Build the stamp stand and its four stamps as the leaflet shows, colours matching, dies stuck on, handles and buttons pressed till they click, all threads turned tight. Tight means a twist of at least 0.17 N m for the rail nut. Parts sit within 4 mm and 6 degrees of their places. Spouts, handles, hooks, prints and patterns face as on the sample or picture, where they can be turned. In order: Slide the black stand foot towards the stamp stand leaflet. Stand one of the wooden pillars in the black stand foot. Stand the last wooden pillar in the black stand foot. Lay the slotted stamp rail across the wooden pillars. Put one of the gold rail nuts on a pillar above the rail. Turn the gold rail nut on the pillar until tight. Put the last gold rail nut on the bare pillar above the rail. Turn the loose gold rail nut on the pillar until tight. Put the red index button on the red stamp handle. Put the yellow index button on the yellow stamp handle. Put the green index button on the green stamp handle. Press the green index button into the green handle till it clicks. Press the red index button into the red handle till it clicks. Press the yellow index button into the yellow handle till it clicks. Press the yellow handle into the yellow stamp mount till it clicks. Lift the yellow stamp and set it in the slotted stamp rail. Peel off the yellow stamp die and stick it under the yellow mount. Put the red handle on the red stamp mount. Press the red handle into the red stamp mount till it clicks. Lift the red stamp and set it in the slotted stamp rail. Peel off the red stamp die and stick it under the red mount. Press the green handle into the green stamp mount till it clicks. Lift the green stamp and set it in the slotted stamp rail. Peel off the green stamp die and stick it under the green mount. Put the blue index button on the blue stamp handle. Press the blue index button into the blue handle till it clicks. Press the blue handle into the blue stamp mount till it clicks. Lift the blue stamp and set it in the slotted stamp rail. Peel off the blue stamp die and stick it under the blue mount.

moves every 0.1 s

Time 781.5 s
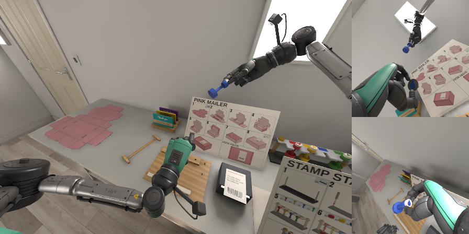C536 R547541362420551468491543590014t515530624i524559625m507560626r490543556l478542551e595539276 L510589325534554577472584454016t516476607i517434608m507456568r490459561l479460555e402573284 E509531

L501489509516508498500
L501492507513506498500
hold
hold
L500499500
hold
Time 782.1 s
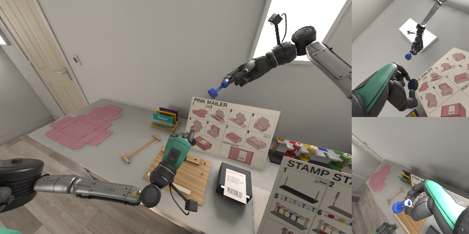C536 R547541362420551468491543590014t515530624i524559625m507560626r490543556l478542551e595539277 L510586328540542581471590468016t516476607i517434608m507456568r490459561l479460555e399571283 E509531

Rt502519494m498483490 L500497502504502499500
L501493506510505499500
L501490509515508498500e497492503
L501489510516509498500e498491504
L501490511516508498500e500493504
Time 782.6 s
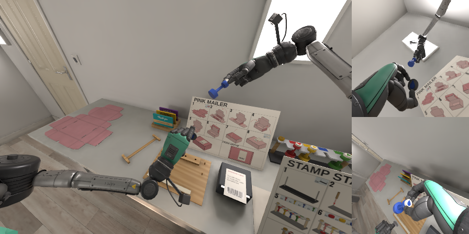C536 R547540362420551468491543590014t516530624i524559625m506560625r490543556l478542551e595539276 L511581331550523583471595491016t516476607i517434608m507456568r490459561l479460555e398568284 E509531

L502489511516508497500
L502489511517508497500
R500500500 L502489511517508498500
L502489511516509498500
L502489511516509498500
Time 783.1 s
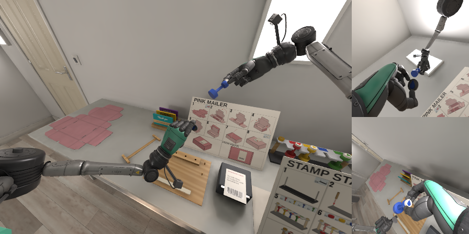C536 R547541362420551468491543590014t516530624i524559625m506560625r490543556l478542551e595539277 L513574337563496577477594523016t516476607i517434608m507456568r490459561l479460555e401566287 E509531

L501489511516508498500
L502489511516508497500
L502489512516508497500
L502489512516508498500
Rt500519494 L502488512517508498500
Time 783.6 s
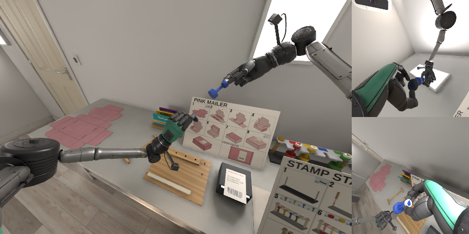C536 R547541362420551468491543590014t516530624i524559625m506560625r490543556l478542551e595539277 L514568343573472563487584553016t516476607i517434608m507456568r490459561l479460555e408564293 E509531

L502489512517508498500
L502488512516508498500
L502488512516508497500
L502489511515507497500
L503491509513506498500
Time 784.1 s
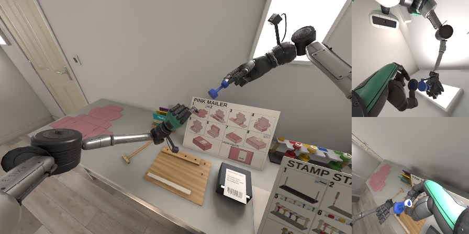C536 R547541362420551468491543590014t515530624i524559625m506560625r490543556l478542551e595539277 L515562348579453541500565576016t516476607i517434608m507456568r490459561l479460555e420562299 E509531

L502492507509505499500
L501495504506503499500
L500497502
L500498501501500500500
hold
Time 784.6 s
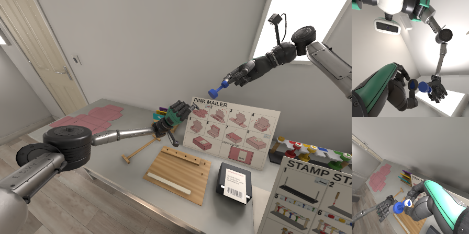C536 R547541362420551468491543590014t515530624i524559625m506560625r490543556l478542551e595539277 L516560350580450534503559581016t516476607i517434608m507456568r490459561l479460555e426561302 E509531

hold
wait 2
L504497501500501500500
L510493502500502500500
L518487504500503500500
L524483505499503501500
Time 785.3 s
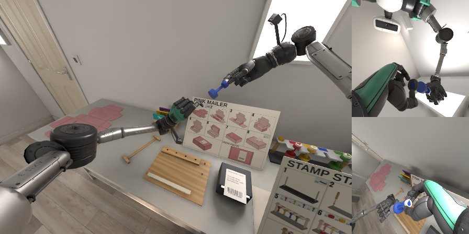C536 R547541362420551468491543590014t515530624i524559625m506560625r490543556l478542551e595539277 L521556351581450531506559580016t516476607i517434608m507456568r490459561l479460555e430560303 E509531

L525482506499503501500
L522485506499502501500
L516489505
L510492504
L507494504500500500500
